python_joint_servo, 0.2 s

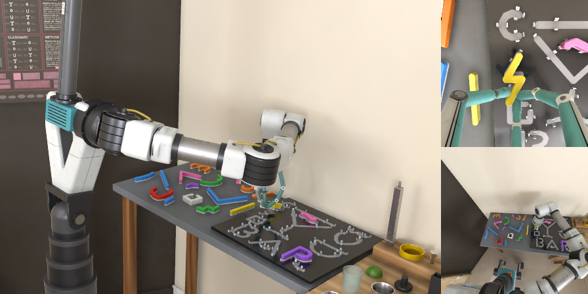R joints 82 59 -74 90 -98 94 -28, 568 -318 52, 0 0 -100, -54 -84 0, 6, tips 0 -13 199, 4 7 197, -4 7 197. Torso joints 267. Base. Camera -766 -1399 833, 67 66 -32, 71 -70 5
arm.servo_j([1.434, 1.032, -1.294, 1.566, -1.704, 1.635, -0.494])
arm.gripper.move(0.006)
arm.move_thumb(0.000, -0.013, 0.199)
arm.move_index(0.004, 0.007, 0.197)
arm.move_middle(-0.004, 0.007, 0.197)
torso.move(0.267)
base.move(0.000, 0.000, 0.000)

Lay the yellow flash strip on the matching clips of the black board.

arm.servo_j([1.439, 1.047, -1.300, 1.641, -1.765, 1.616, -0.436])
arm.gripper.move(0.004)
arm.move_thumb(0.000, 0.005, 0.192)
arm.move_index(-0.008, -0.006, 0.190)
arm.move_middle(0.009, -0.004, 0.190)
